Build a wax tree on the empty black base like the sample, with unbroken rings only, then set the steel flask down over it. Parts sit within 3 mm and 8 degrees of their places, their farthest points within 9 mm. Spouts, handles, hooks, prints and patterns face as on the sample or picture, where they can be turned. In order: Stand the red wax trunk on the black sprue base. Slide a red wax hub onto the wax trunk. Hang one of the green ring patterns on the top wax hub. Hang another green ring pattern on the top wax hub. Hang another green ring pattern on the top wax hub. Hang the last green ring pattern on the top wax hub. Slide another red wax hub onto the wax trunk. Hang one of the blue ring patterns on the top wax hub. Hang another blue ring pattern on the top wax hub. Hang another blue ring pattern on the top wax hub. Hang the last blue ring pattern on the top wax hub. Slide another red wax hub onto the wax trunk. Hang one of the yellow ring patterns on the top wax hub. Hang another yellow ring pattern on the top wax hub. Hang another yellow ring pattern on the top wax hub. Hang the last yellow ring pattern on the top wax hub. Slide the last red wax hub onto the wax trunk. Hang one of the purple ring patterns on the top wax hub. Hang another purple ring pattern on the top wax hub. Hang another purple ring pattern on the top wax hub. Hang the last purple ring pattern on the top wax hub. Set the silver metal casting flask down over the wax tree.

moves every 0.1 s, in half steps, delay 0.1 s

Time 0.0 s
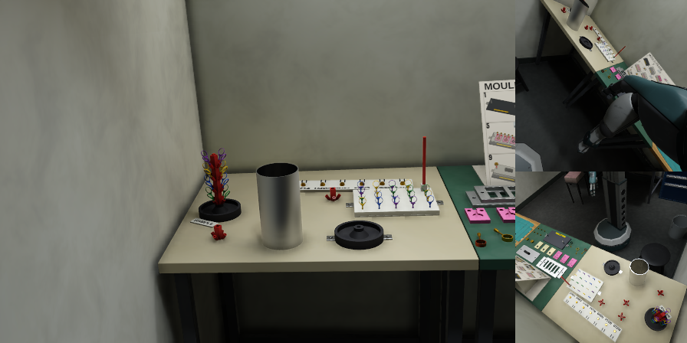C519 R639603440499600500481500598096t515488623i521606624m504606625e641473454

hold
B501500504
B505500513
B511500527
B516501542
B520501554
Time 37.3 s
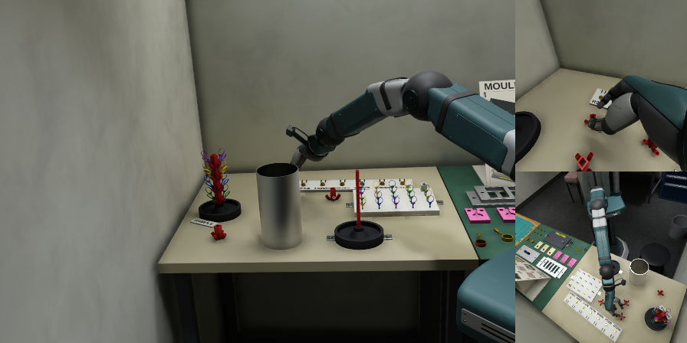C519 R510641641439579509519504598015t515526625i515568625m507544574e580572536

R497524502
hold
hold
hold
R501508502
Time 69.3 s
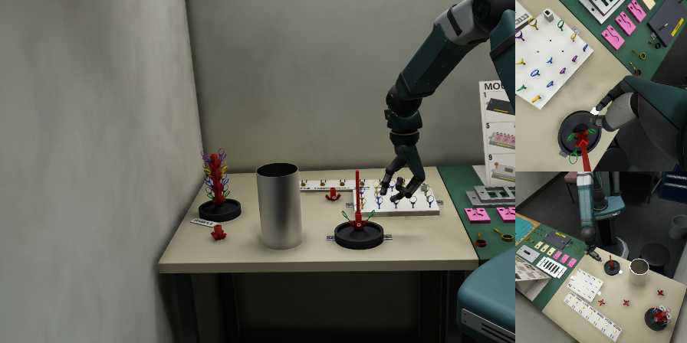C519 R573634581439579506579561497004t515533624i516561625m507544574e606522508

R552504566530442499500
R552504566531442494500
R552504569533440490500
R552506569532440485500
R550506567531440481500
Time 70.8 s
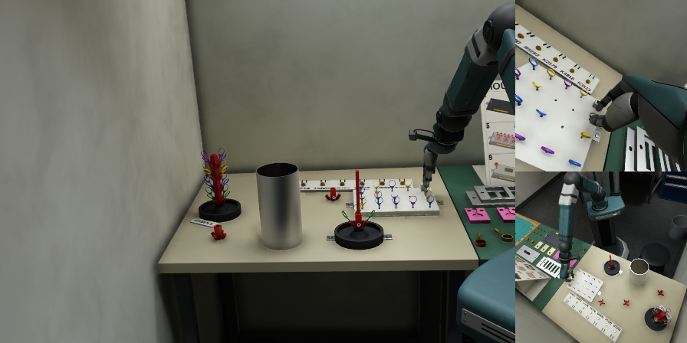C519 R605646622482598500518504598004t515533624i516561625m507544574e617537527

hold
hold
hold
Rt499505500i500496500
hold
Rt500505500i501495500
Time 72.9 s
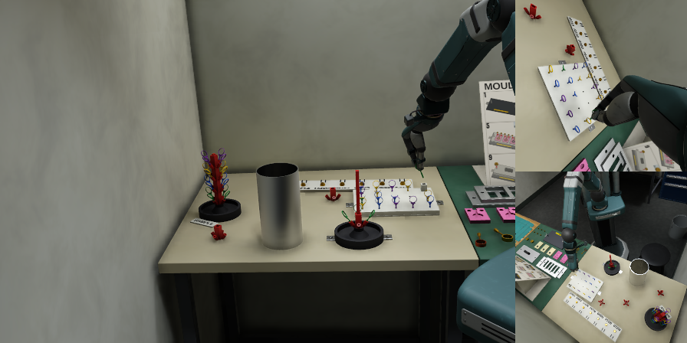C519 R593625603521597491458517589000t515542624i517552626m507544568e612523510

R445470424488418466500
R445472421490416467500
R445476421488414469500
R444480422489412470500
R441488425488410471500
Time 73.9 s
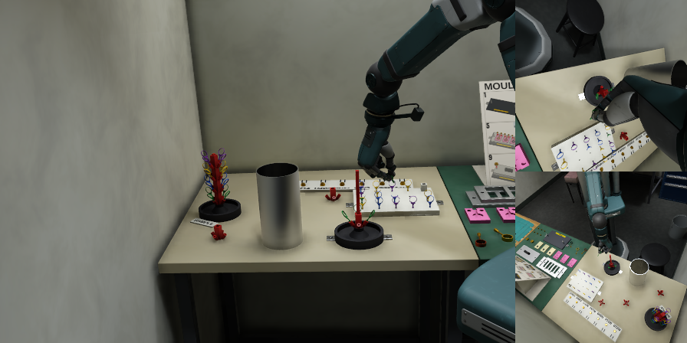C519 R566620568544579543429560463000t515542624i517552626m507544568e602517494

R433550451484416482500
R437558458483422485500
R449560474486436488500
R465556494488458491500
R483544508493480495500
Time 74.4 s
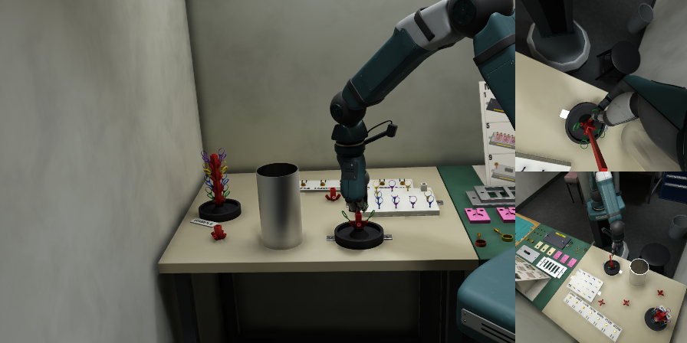C519 R551634560524581554472559424000t515542624i517552626m507544568e590523500

R494530512
R500516510
hold
hold
hold
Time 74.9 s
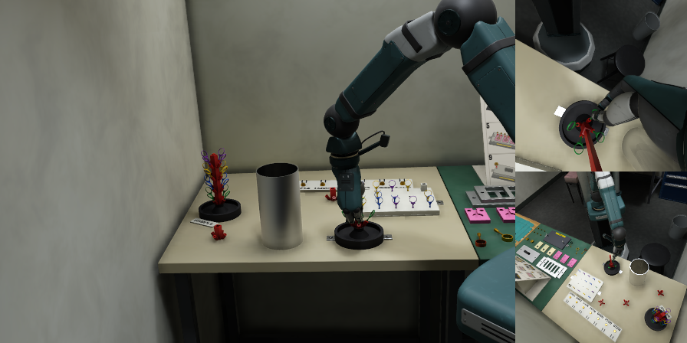C519 R550638562523581553475558423000t515542624i517552626m507544568e587526503

R495502504493506495500
R493504508489512489500
R495508509491510492500
R499510508
R502508506500502500500
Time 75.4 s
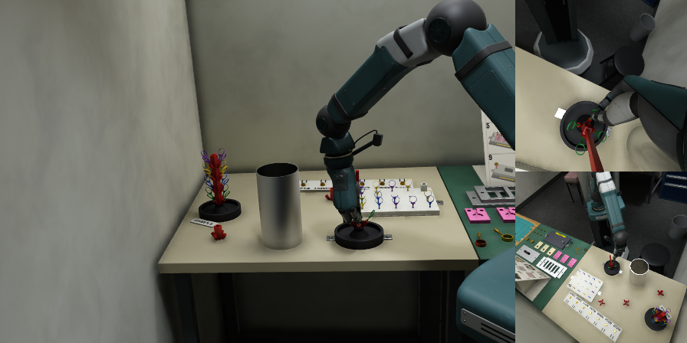C519 R549640563530583548473555421000t515542624i517552626m507544568e585530507

R502506506
R502508509500502500500t500504499
R502508509
R501508507
R502508506
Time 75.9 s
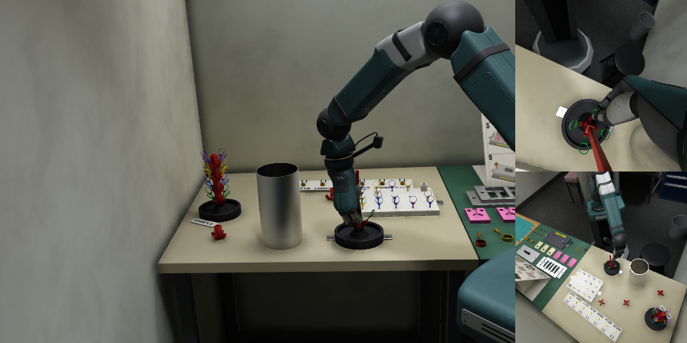C519 R550641565531583547472555422000t515542624i517551625m507544568e584531508

hold
hold
hold
R503502500501492502500t501505499
R504502499501486504500
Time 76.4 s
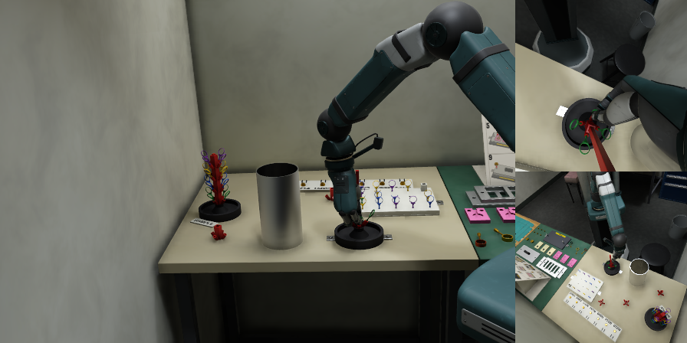C519 R550642565530583548473555421000t515542624i517551625m507544568e584531509

R504500499502488503500
R502500499
R499500498500498500500
R497500500
Rt500502498i500498499m500500501
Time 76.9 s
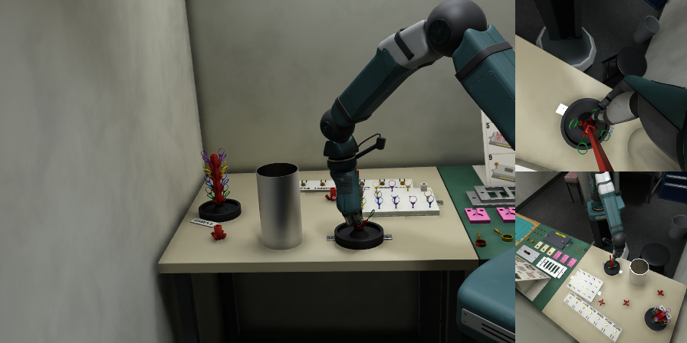C519 R550642565526583550477556420000t515542625i517552626m507544568e585530508

Rt500496499i499504500m500500504
R500500500t500492500i499508500m500500506
Ri499508500
hold
hold
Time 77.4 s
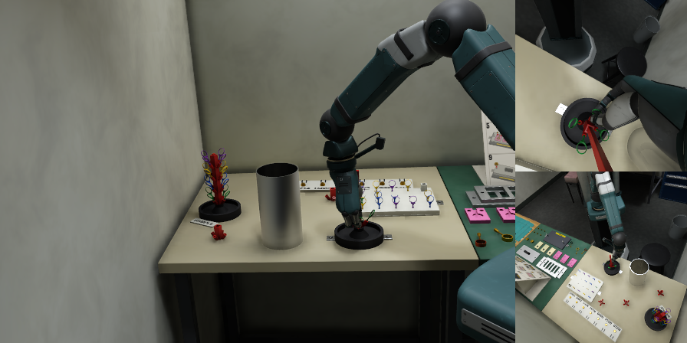C519 R550642565526583550477556420003t515534625i516560625m507544574e585530508

hold
Rt500499500
R499498498
R499492496
R499480486500498500500
R498466478
R491458482504504502500
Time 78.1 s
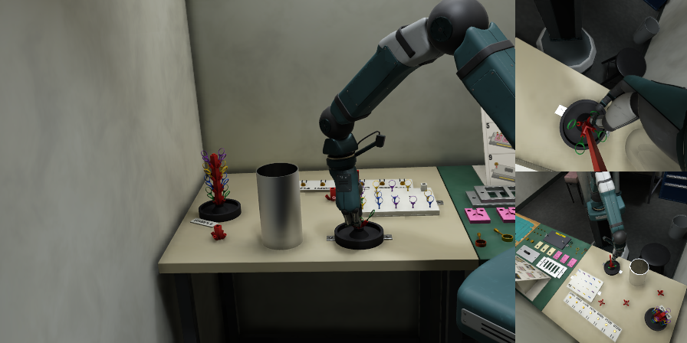C519 R549638562525583550478556420004t515533625i516560625m507544574e586528505

R479460493509516505500
R466468519516538510500
R461474541520558515500t500494500i499506500
R466482557520574519500t500493500i499508500
R477486564519584524500i500506500
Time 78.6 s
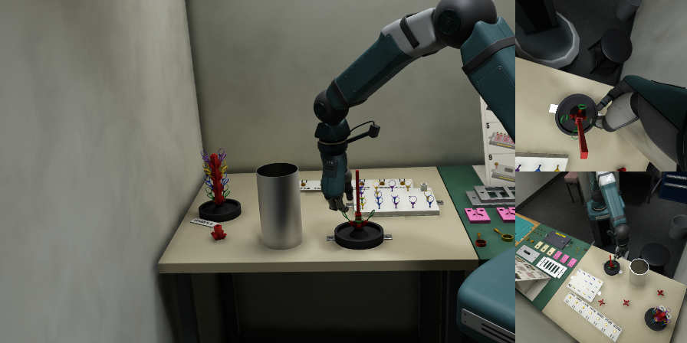C519 R542630570538579548439560448012t515528625i515566625m507544574e587526503

R491490566515590526500
R502492567512592529500i500501500
R508494568511594530500
R509496567508594532500
R500500564504592535500
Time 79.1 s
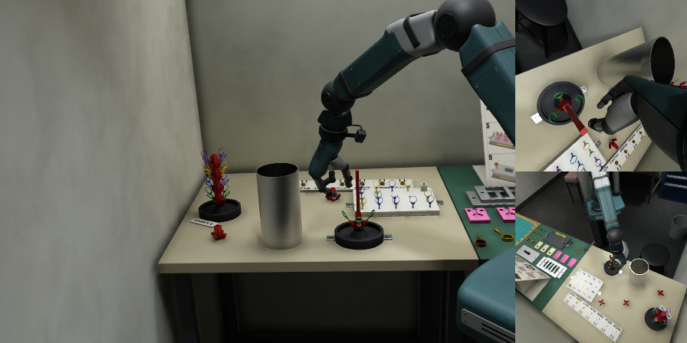C519 R542628585545588518411542519014t515526625i515568625m507544574e589529509

R488504563503588536500
R473508562501582537500
R463514560497578538500
R453516557495574539500
R449516555495570539500
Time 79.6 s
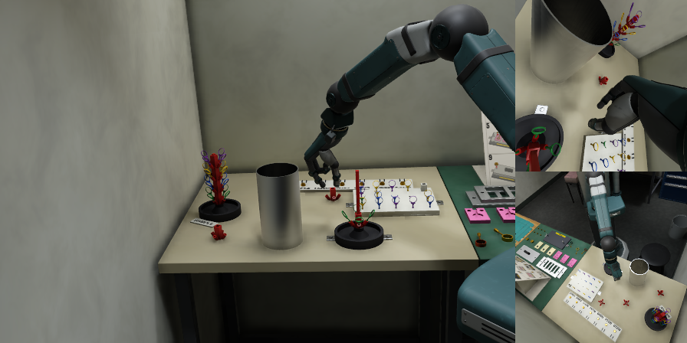C519 R534631598521598494433519572014t515526625i515568625m507544574e588535516

R447516552495568542500
R446518551493568543500
R447518552493566546500
R450518552492566547500
R453518550490564549500
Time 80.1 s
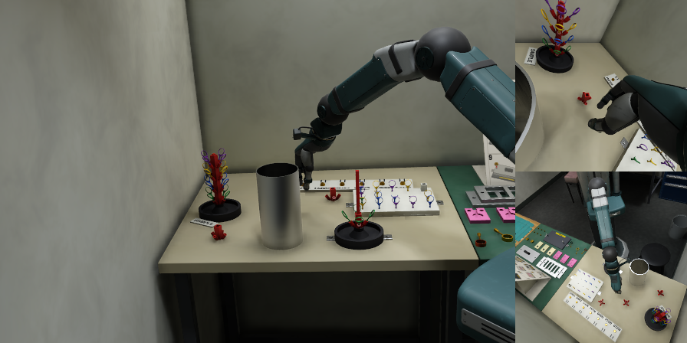C519 R519635612476596487481508598014t515526625i515568625m507544574e583545523

R458524546490560549500
R465534540491550543500
R475540530492538535500
R488540517496522521500
R495536507
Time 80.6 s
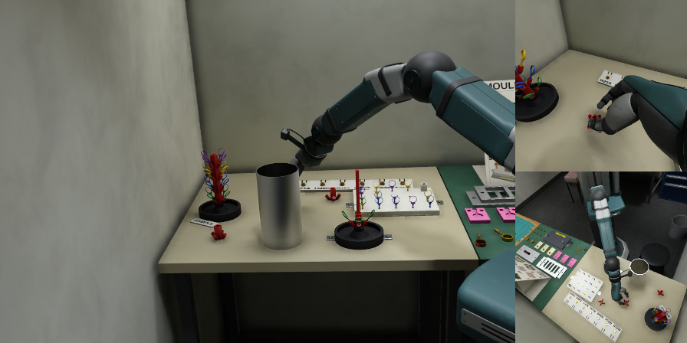C519 R509643621443582497517516597014t515526625i515568625m507544574e580556528

R501522502
R500508500
hold
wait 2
R500504500502496496500
R500510500503492495500
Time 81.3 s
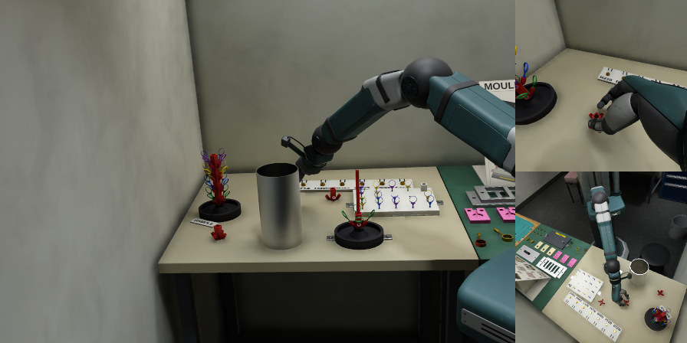C519 R509646621442581497517515597014t515526625i515568625m507544574e579558529

R500520500
R500526500502498499500t500501500
R500518500t501506499i501496499m500500499
Rt500503500i500496500m499500500
R500500500t500503499i500498500
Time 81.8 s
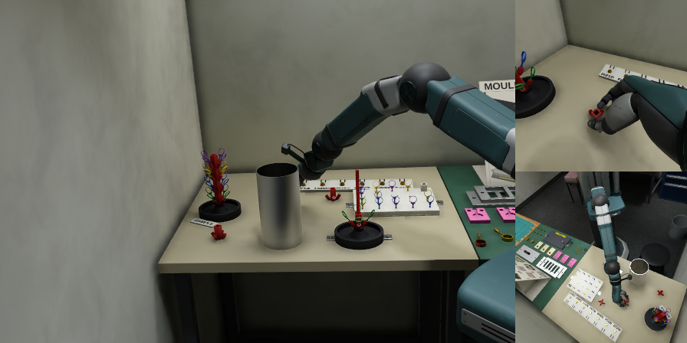C519 R509650621444583497514513598009t515530624i516565625m506544574e579560530

R500500500500498497500t500502500i500498500m500500501
R500500500502492493500m501500500
R498500501503488490500t500504499i500497499m500500497
R498500501503486488500t500502500i500497500m499500500
R498500501504484486500t500503501i500498501m500500501
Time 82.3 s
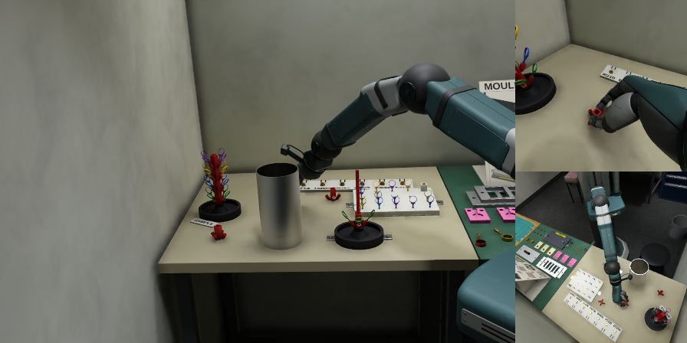C519 R509650621449586495509511599005t515533624i516562624m506544572e578561530

R498500501506484488500t500502501i500498501m500500502
R497498500504488489500t500504500i500496500
R497498500501494494500t500502499i500498499
R500492500t501506498i501494498m500500498
R502476499t501507498i501494498m500500497
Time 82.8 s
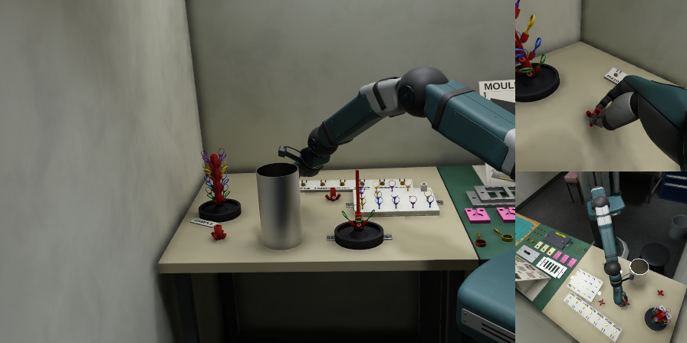C519 R509650621457590492500508600003t515534625i516561625m506544574e578562530

R506456495i501494498m500500497
R523434477502500499500t500506498m500500497
R543420458503498498500m500500497
R566412438m500500497
R578416428503500498500
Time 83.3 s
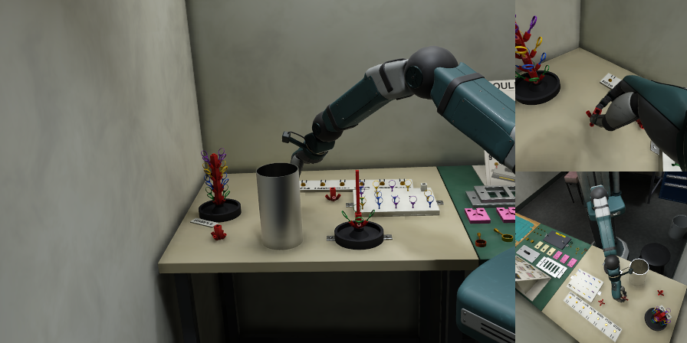C519 R515635616457590494499506600002t515535624i516560625m506544569e584544522

R583416421503500498500m500500497
R583416421503500498500
R584416419503500498500
R584420419503502498500m500501498
R582422420502502496500
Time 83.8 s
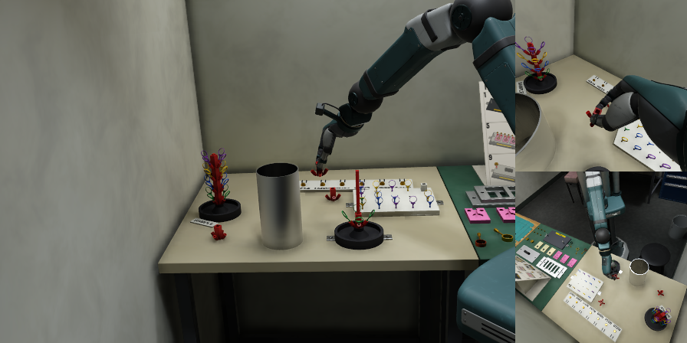C519 R537614596458591498500502600002t515535624i516560625m506544566e601519500

R577426424502502496500
R559450430
R540476438500498497500
R518500455
R505510473
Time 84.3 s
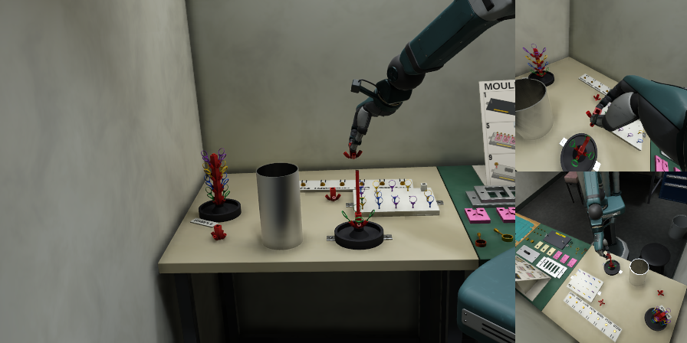C519 R552601578460592500500500600002t515535624i516560625m506545565e612511481

R499510488
hold
hold
hold
R501508489494506505500
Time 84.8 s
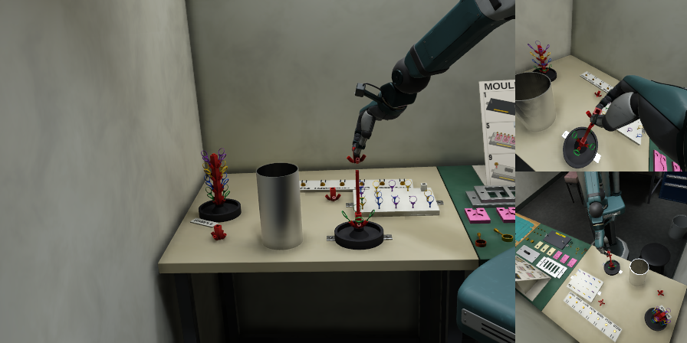C519 R552603576460592500500500600002t515535624i516560625m506545565e612511480

R501516482490512510500
R500518484493510508500
R499516493
R499516498
R500518500
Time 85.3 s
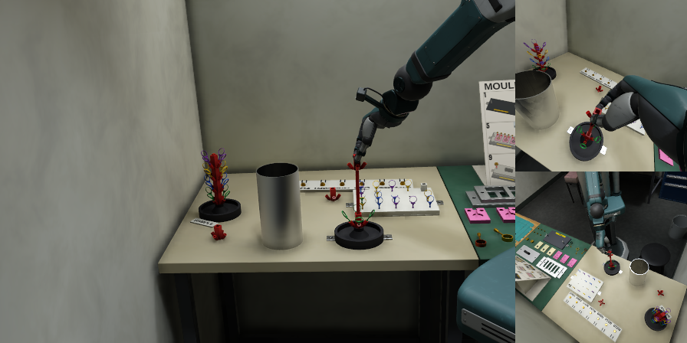C519 R552607573456590498506505600002t515535624i516560625m506545565e612511480

R502526499500502503500
R503538500498504504500
R503556500500504503500
R500574500500504503500
R500588500
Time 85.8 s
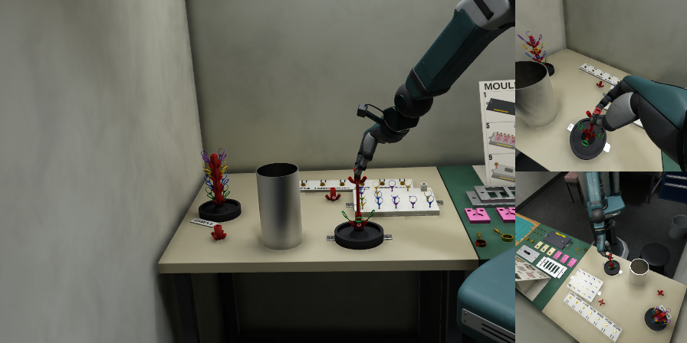C519 R552619573454589499508506600002t515535624i516560625m506545565e608513487

R502590499502502503500
R503570500
R502546499
R500522500
Rt502506499
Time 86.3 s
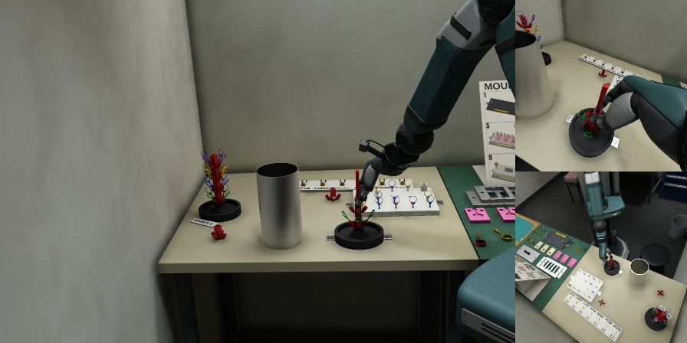C519 R552634573453588500509505599002t515535624i516560625m506545565e603518497

hold
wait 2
Rt500503499i500497499
Rt499500500i500499500
Rt500498500i500502500
Rt500496500i500504500
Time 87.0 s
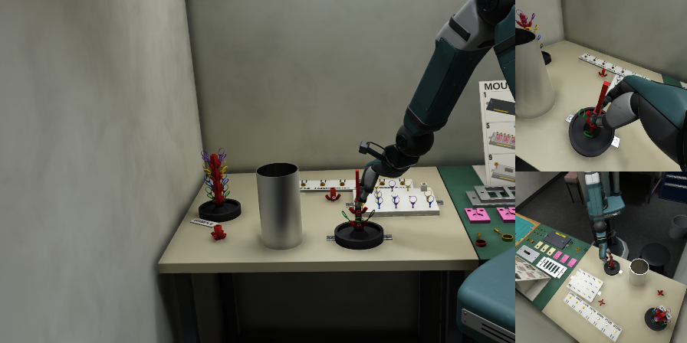C519 R552634573453588500509505599004t516533625i516561625m506545565e603518497

hold
Rt500496500m500500501
Rm500500502
hold
R508494501500502500500m500500502
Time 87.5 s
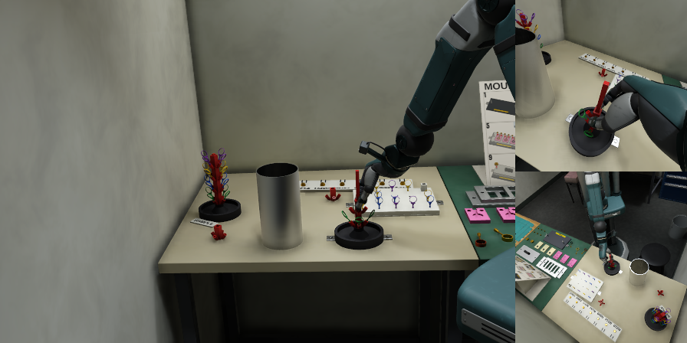C519 R552634573453588500509505599010t515529625i516564625m507545566e603518497

R521484501500504500500
R534472504500506500500m500500502
R545466508500508497500m500500502
R544476527499504493500t500504500i500497501m500499507
R536496556500496484500
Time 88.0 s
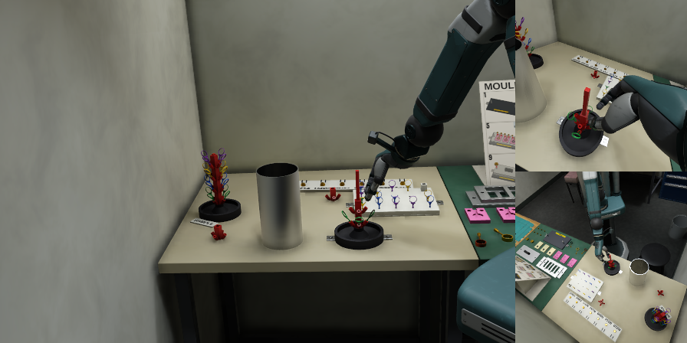C519 R560628575455589502514504599010t516529625i516564625m507544570e607515493

R530518586500488477500t500502500i500499500
R531532608500482472500t500507498i500494498m500500499
R532536612500480472500t500501500i500499500m499500500
R530536606499480473500
R523542581500484480500m500500501
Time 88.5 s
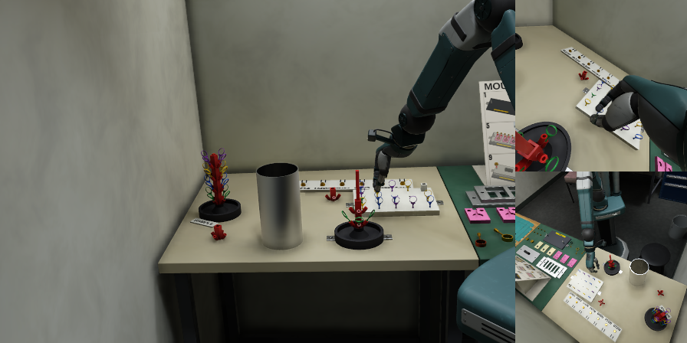C519 R569637602478598496498504600004t515533624i516561626m506544574e605525511

R516554549501490489500
R509556521501496494500
R505548506
R504532502
hold
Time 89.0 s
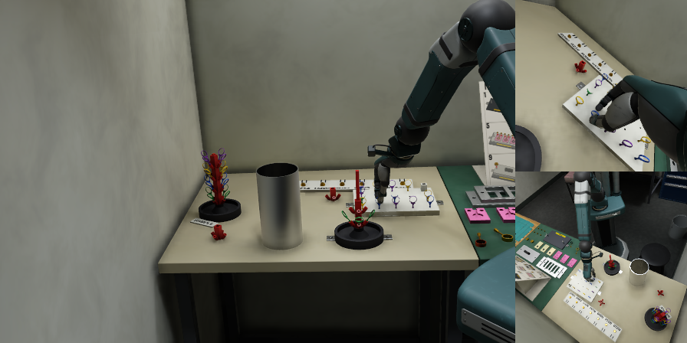C519 R571648606482598495495504600004t515533625i516561626m506544574e603533521

R500502500
hold
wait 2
Rt499506500i500494500
hold
Rt500506500i501493500
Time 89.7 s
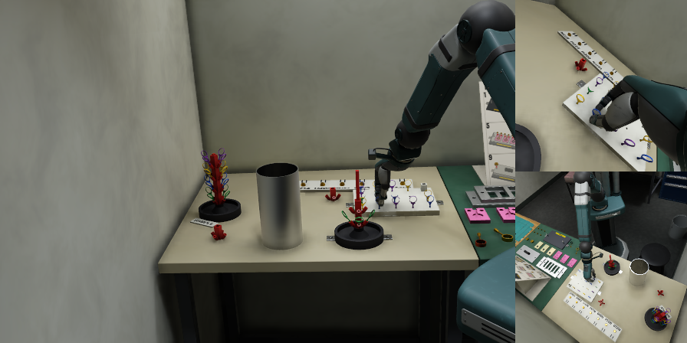C519 R571648606482598496495504600000t515537625i516557626m506544574e603533521

Rt500506500i501493499
R500494500t500502499i500496499
R500482500t501506498i501493498m500500498
R500460500m500500497
R500438500m500500497
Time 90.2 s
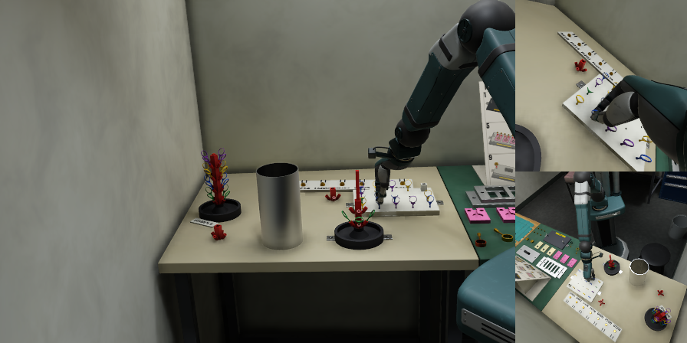C519 R571646607482598496495504600000t515541624i517552626m506544573e604531519

R496430495496502501500m500500497
R487438487487506503500m500500497
R475454479474512503500m500500497
R464466467461520503500
R454474458453526502500
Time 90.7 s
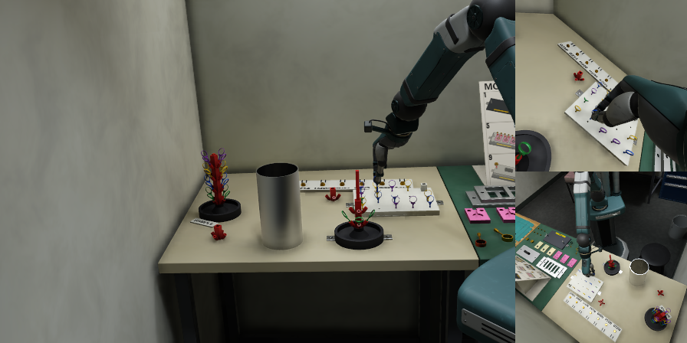C519 R567631603479597485501516599000t515541624i517551626m506544568e604527513

R449476451450528498500
R450478450452528494500
R456480453457526491500
R464494457467520490500
R476514463479510493500
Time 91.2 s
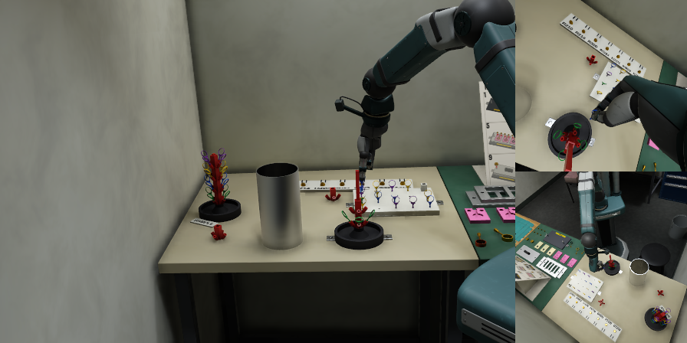C519 R555625589475584452526554580000t515541624i517551626m506544568e597530515

R488524471489504496500
R495522481496500498500
R499514488
hold
hold
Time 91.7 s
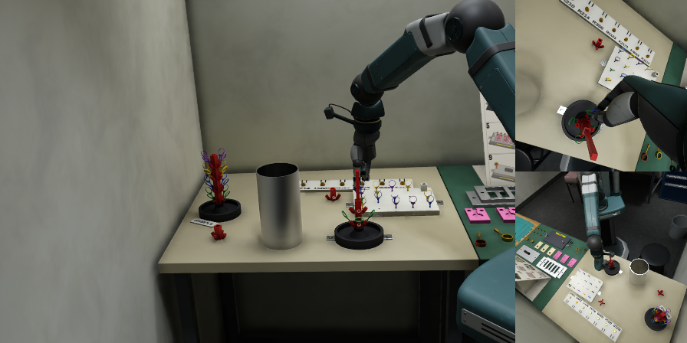C519 R553629584476582448528557577000t515541624i517551626m506544568e596531516

hold
R499502498504498502500
R499506496507496502500
R498508494
R499510493
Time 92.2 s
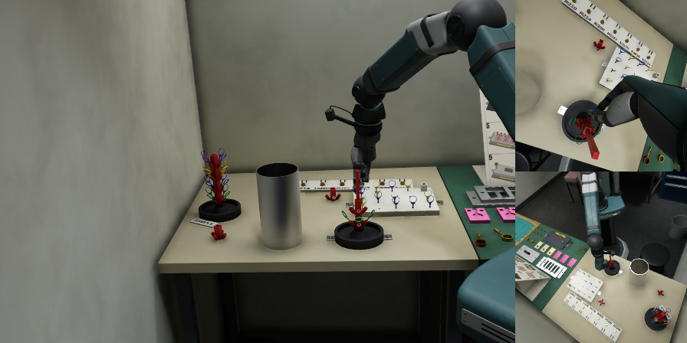C519 R553630583475583450526555579000t515541624i517551626m506544568e596530514

R501508494
R501506494
R499508493500498500500t500504499
R498510491
R499510493
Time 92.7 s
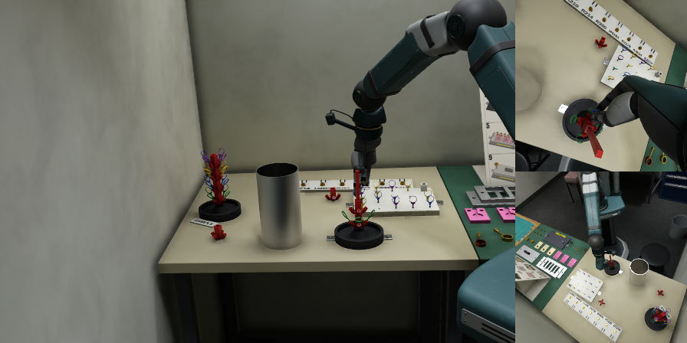C519 R552632582476583450525555580000t515541624i517551625m506544568e596530514

R501508494
R501506494
hold
hold
Rt501505499
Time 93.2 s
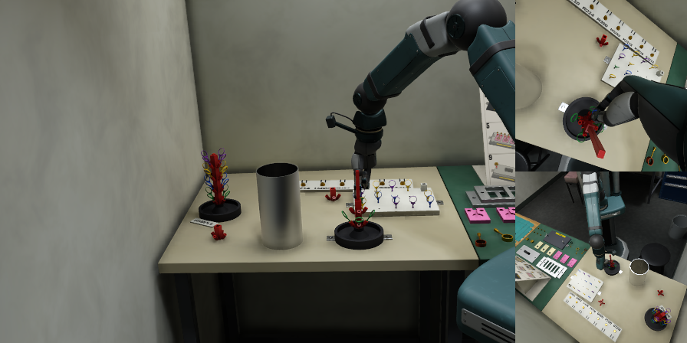C519 R553633581476583450525555580000t515541624i517551625m506544568e596530514

hold
hold
hold
R500502500
R498504501i501495498
R500502503
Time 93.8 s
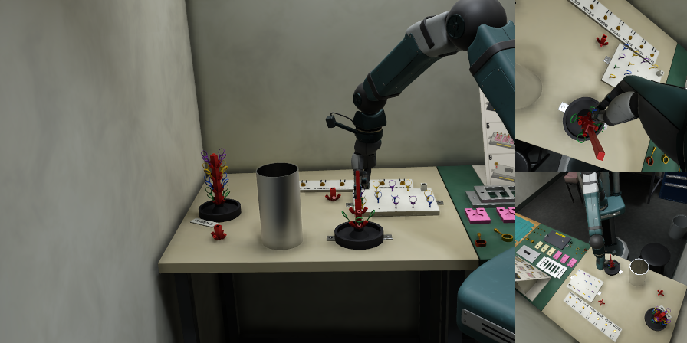C519 R552633581476583450525555580000t515542625i517551625m506544568e596530514

R500500503
R501498502
R503498500
Rt501502499i500498500m500500501
R501500502t500496499i499505500m500500504
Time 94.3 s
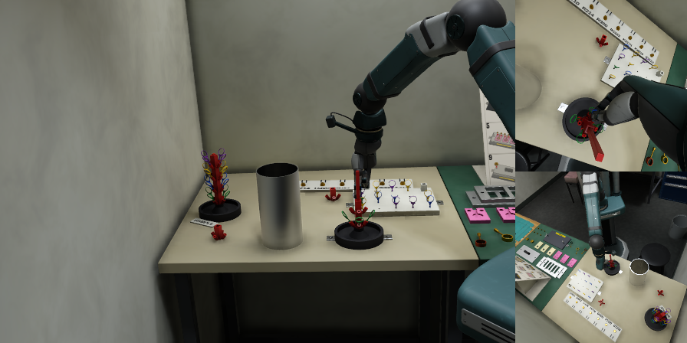C519 R553633581476583450525555580000t515541624i517552626m506544568e596530514

Rt500492500i498508500m500500506
Rt500492500i499509500
hold
hold
hold
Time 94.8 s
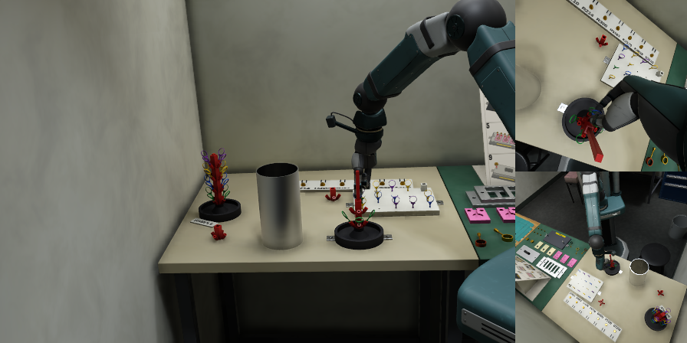C519 R553633581476583450525555580004t515533624i516561625m506544574e596530514

hold
R501498502
R501492504500502500500
R501476517
R504460530501502502500
R513464543507496502500
R521480552517490505500
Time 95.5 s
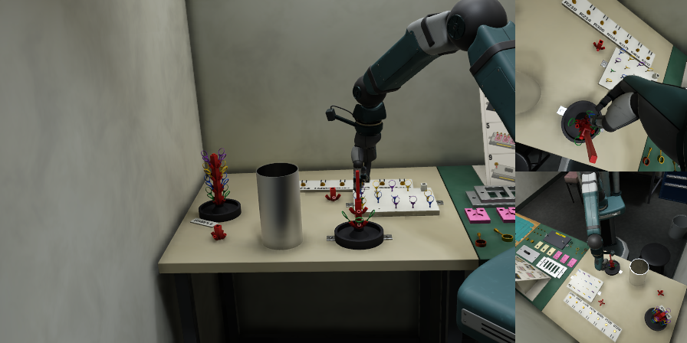C519 R553628586475584451526554580004t515533624i516561625m506544574e597530515

R533504561528480506500
R543522568537472504500
R550534573542466502500
R551538574547466498500
R549540571546468494500
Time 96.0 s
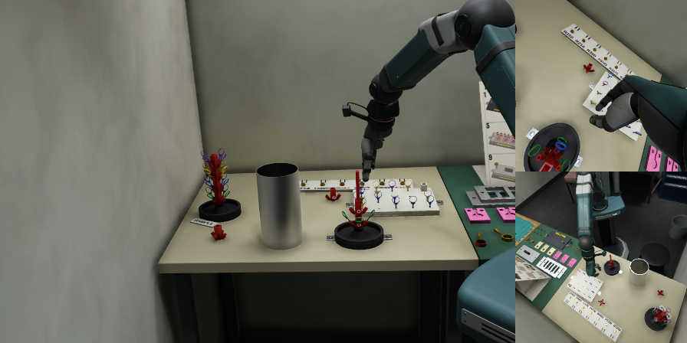C519 R563631604481594471505530595004t515533624i516561625m506544574e602531518

R545540564542472492500
R532550544531482494500
R519558524518490496500
R509556508509496498500
R504544502
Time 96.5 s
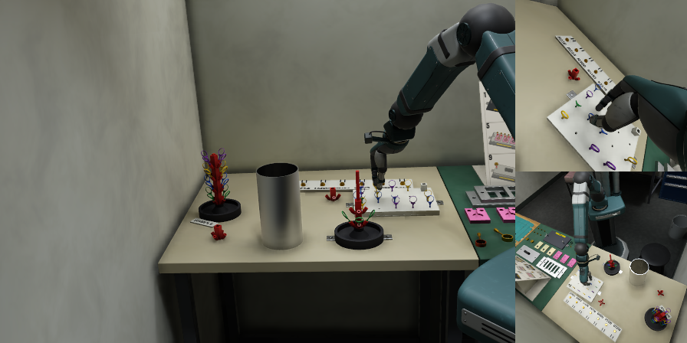C519 R571644616489599495488504599004t515533624i516561625m506544574e603537525

R503524500
hold
R500500500
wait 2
R500500500t500505500i500495500
hold
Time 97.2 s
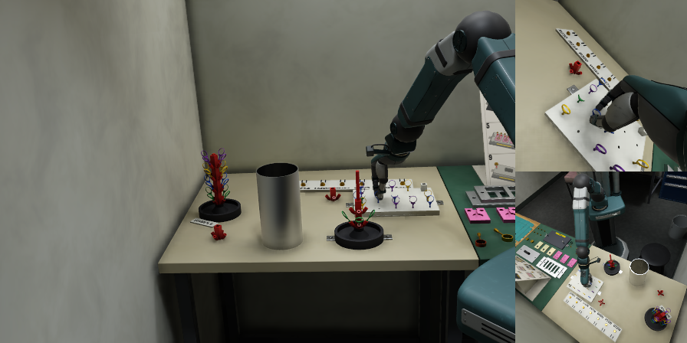C519 R572648616489599495488503599004t515533624i516561626m506544574e603538526

Rt500505500i501494500
Rt500504500i501494500
Rt500504500i501495500
Rt500504500i500496499
R500492500t500501500i500496499
